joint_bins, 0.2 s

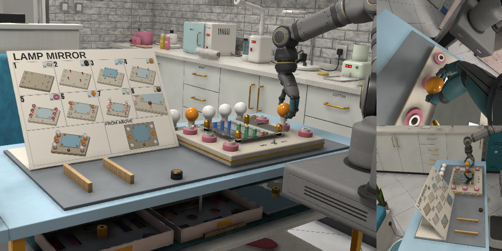R joints 57 36 58 97 -29 75 -154, 457 -98 945, 44 -14 -89, -85 25 -46, 49, tips 13 9 105, 20 70 105, 6 70 105. Torso joints 538. Base. Camera -549 951 1234, 80 -55 -24, -56 -83 4

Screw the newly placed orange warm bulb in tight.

127 128 127 127 129 128 131 126 128 132 129 128 124 128 128 124 128 128 128 128 128
